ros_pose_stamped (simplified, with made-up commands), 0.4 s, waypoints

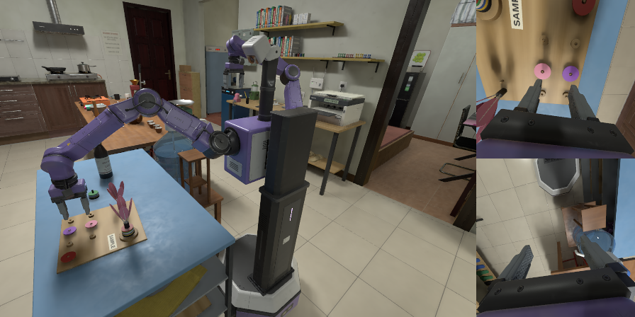R 414 -92 457, 0 0 -100, 0 100 0, 94. L 216 746 74, 0 0 -100, 16 99 0, 53. Base. Camera -617 675 604, 71 -56 -42, -61 -79 4
right_pose: {position: {x: 0.4139, y: -0.0922, z: 0.4568}, orientation: {x: 0.000, y: -1.000, z: 0.000, w: 0.001}}
right_gripper: {position: 0.0940}
left_pose: {position: {x: 0.2163, y: 0.7456, z: 0.0740}, orientation: {x: 0.079, y: 0.997, z: 0.001, w: 0.002}}
left_gripper: {position: 0.0527}
base: {forward: 0.0000, left: 0.0000, turn_left: 0.000}

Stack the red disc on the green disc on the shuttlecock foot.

right_pose: {position: {x: 0.4138, y: -0.0922, z: 0.4569}, orientation: {x: 0.000, y: -1.000, z: 0.000, w: 0.000}}
left_pose: {position: {x: 0.0861, y: 0.7841, z: 0.0625}, orientation: {x: 0.079, y: 0.997, z: 0.001, w: -0.001}}
base: {forward: -0.0001, left: 0.0000, turn_left: 0.000}
